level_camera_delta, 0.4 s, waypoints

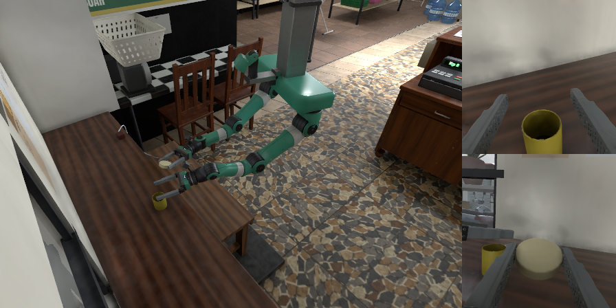R -322 886 970, -61 -10 -79, -79 0 61, 56. L -324 889 803, -94 17 -30, -31 0 95, 80. Base. Camera 990, -1 65 76, 100 1 0

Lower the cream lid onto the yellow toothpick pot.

R500500500500500500495 L495564498500502500500 B500500500
